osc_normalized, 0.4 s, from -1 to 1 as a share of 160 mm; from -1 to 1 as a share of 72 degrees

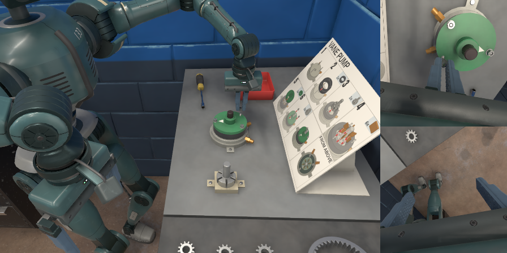R 385 -287 245, 0 0 -100, 0 -100 0, 110. L 509 266 101, 1 -1 -100, -95 -30 -1, 9. Base. Camera 639 -440 636, -31 69 -66, 93 37 -6

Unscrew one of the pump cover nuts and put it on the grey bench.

[0.000, 0.000, 0.000, 0.000, 0.000, 0.000, -1.00, -0.163, -0.044, 0.165, -0.001, -0.003, -0.396, 1.00, 0.000, 0.000, 0.000]
